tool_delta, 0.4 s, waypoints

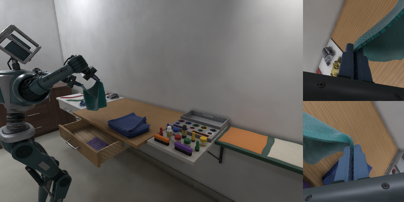R -444 201 1300, 43 66 61, 70 -68 24, 4. L -671 284 1496, 69 50 52, -19 82 -54, 3. Base. Camera 1403, 0 29 96, 100 1 0

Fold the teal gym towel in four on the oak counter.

R479471517504509473496 L490495485498497515501 B500500500
